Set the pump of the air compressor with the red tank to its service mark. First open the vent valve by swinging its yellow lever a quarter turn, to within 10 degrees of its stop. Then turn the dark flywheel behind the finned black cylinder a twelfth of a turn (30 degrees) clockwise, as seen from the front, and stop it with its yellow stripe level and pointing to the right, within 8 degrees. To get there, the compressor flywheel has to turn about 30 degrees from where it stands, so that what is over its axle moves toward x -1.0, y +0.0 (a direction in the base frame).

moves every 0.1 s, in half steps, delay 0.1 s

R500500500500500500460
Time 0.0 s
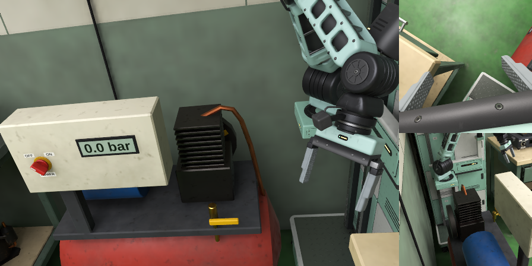C531 R550622376467590472437500578110e557536470

R495510510499504503460
R484528525498510507460
R473548545499516513460
R463562559497522519460
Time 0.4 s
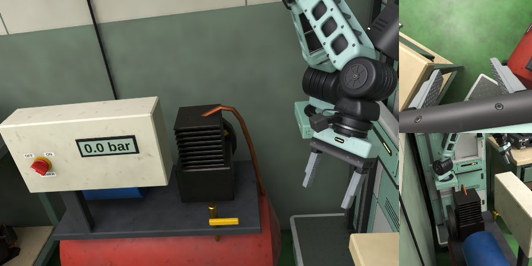C531 R548626380463589473441499580069e558536471

R458570568495526521460
R457572571497528520461
R457572571497526520500
R459572570497526519500
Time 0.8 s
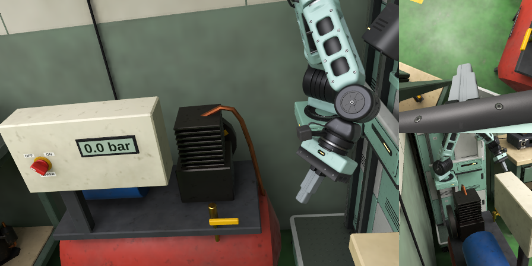C531 R539640393446582480456494590000e561535469

R459574570495528519500
R457572571495528521500
R457572571497528520500
R457572571497528520500
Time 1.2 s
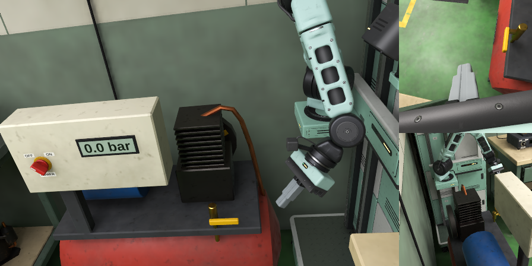C531 R530655407433573488474492596000e557540461

R459572572497526520500
R459572572495526521500
R462568568495526519500
R466562562497524519500
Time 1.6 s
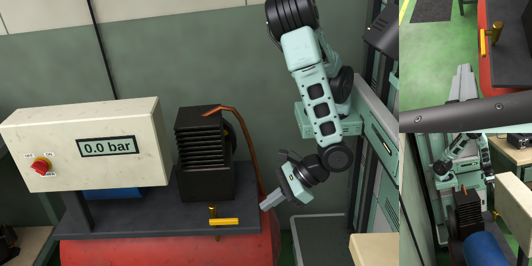C531 R522670422422562500494492600000e549552448

R473550551500520515500e429582472
R479540540500514511500e388594509
R484522525498510507500e396576530
R494510511e443542520
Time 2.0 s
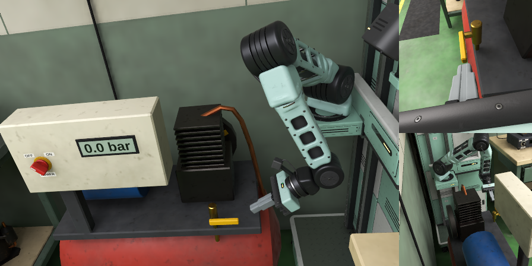C531 R516679431417555509507493600000e534568443

R500500500
hold
hold
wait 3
R502496499
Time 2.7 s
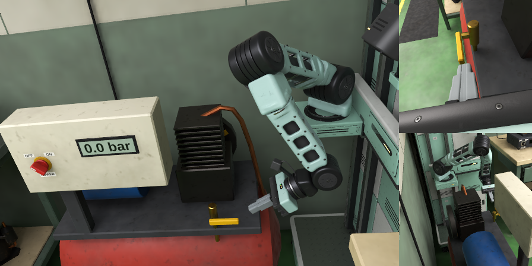C531 R516680432417554510508494599000e527574445

hold
hold
hold
R494520496
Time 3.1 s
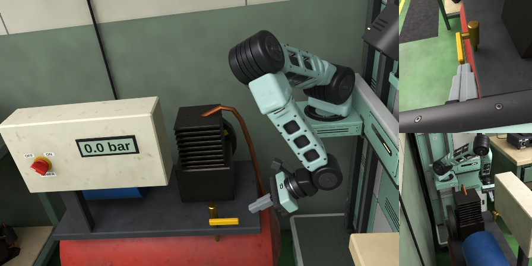C531 R516680432417554510508494599000e527574445

R488542492e473548491
R482558492e462570491
R479562495e462570496
R476554499
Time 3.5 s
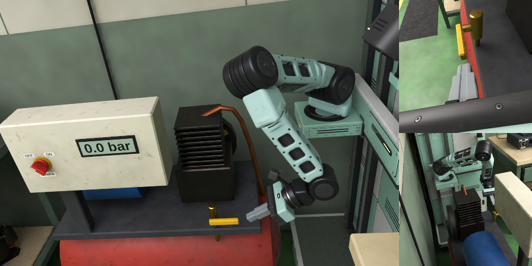C531 R513688431417554510508494599000e523582444

R475544501
R468526502
R465512503
R473490502
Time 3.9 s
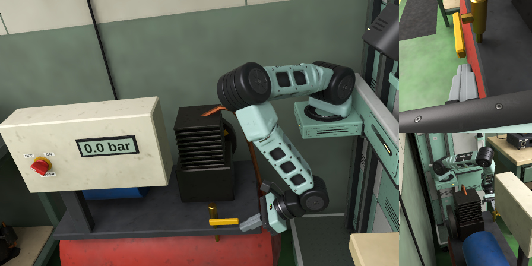C531 R507696431417554510508494599000e519590444

R486470503
R494454500
R490442502
R477436502
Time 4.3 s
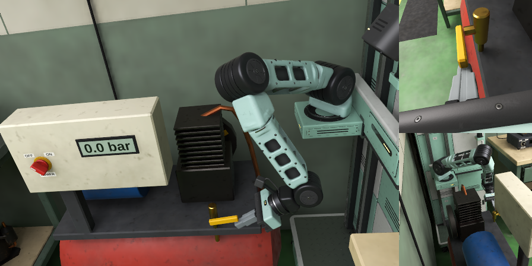C531 R505691431417555510508494600000e518586447

R469440503
R460448503
R457458504
R452468504
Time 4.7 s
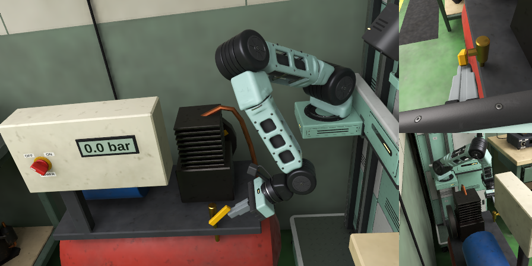C531 R500681431417555510508494600000e520574454

R450478504
R455486505
R461492505
R471498503
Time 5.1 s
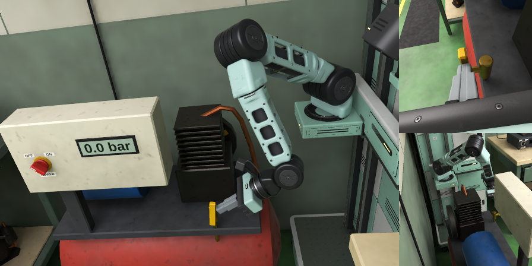C531 R492676432417555510508494600000e520569460

R480500504
R490500502
R504498500
R521494498
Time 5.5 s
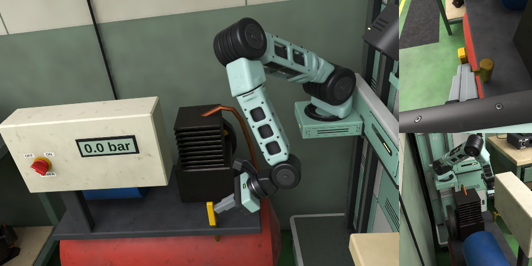C531 R491676432417555510508494600000e520569461

R535490497
R529490497
R514496499
hold
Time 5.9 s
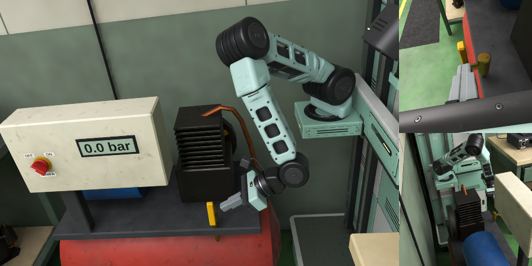C531 R496675432417554510508494599000e521568459

hold
hold
R500496500
R500490500e500492500
R500484500e500484500
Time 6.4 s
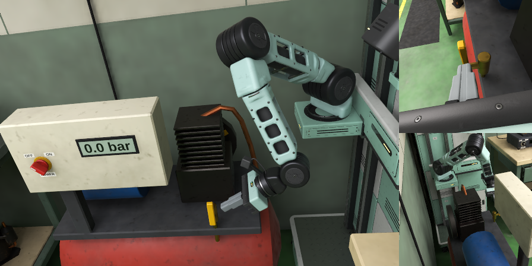C531 R496675432417554510508494599000e521568459

R502476499e499476498
R503470501e500470500
R502460499e501460502
R500452500e501454504
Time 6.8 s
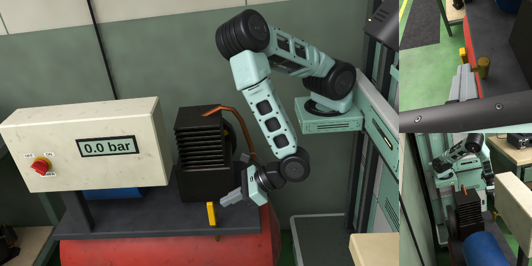C531 R496670432417554510508494599000e521564459

R500446500e504448505
R503448501e503448503
R503452501e503454501
R502454499e500456500
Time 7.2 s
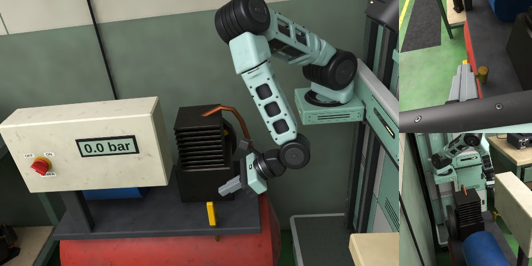C531 R496659432417554510508494599000e522554459

R500456500e500458500
R502458499e499458498
R502458499e500458500
R502456499e500458500
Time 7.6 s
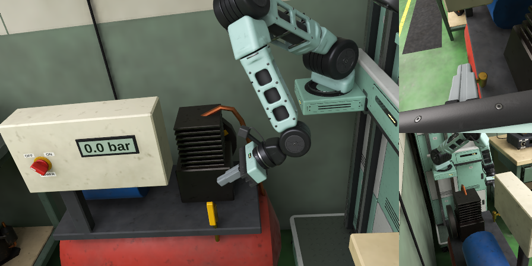C531 R496652432417554510508494599000e522545459

R500456500e498458501
R500456500e498456501
R500456500e500456500
R502456499e500456500
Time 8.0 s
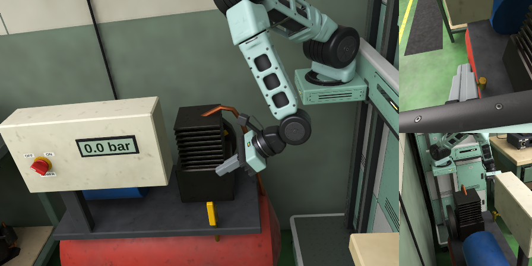C531 R496642432417554510508494600000e522537460

R502458499e499458498
R502458499e497458499
R502454499e500454500
R503454501e501454502
